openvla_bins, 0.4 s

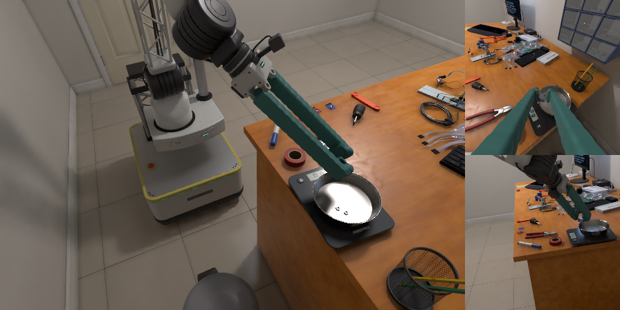R 248 10 634, 73 60 33, -28 70 -66, 30. Camera 589, -7 -70 -71

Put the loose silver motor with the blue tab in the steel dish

137 161 104 129 138 138 25
